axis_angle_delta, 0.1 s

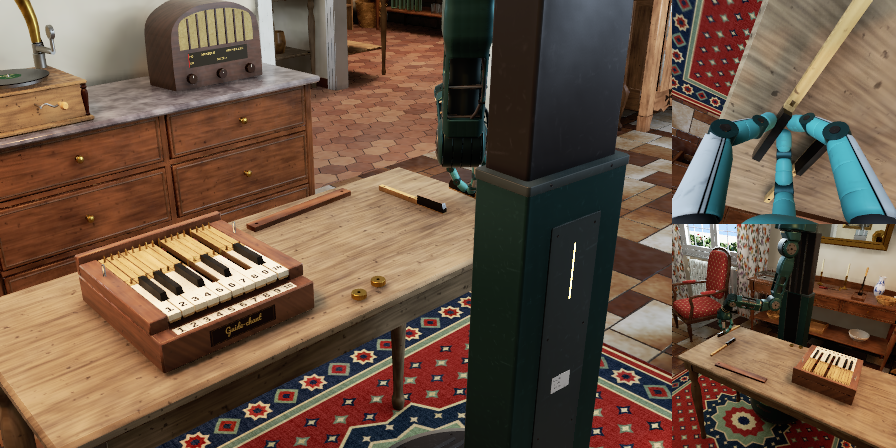R 343 -280 50, 0 0 -100, -9 100 0, 11, tips 0 -18 153, 11 6 151, -10 6 152. Base. Camera -841 900 680, 76 -51 -40, -57 -82 -3

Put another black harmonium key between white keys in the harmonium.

position: 0.0 0.0 1.9; rotation: 0.75 0.66 0.02 0.1; gripper: 0.0; thumb: 0.0 0.5 -0.2; index: -0.2 -0.2 -0.1; middle: 0.2 -0.3 -0.1
base: 0.0 0.0 0.0
